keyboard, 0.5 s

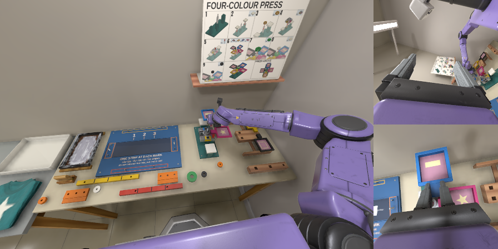R 150 550 514, -7 79 61, 99 -1 11, 23. L -274 104 48, 94 -20 28, 20 98 3, 94. Base. Head -8 49. Camera 1538, 0 75 66, 100 0 0

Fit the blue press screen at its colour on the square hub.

R> a17 f17 s1 x23
